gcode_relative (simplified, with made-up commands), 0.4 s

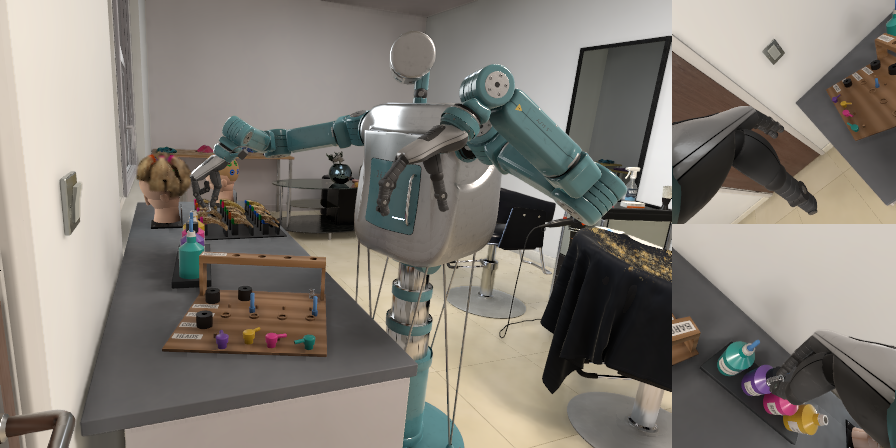R 534 -323 215, -12 -3 -99, 94 -33 -10, 1, tips 16 36 124, 16 59 125, 7 45 63. L 438 380 339, 0 0 -100, -97 26 0, 96, tips 15 12 123, 21 -106 124, 4 -106 125. Base. Camera 976 883 476, -58 -78 -24, -81 59 6

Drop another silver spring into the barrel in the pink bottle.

T1 G91 G1 X4.5 Y-89.4 Z-1.9 A2.7 B1.0 C-0.1 S0.0
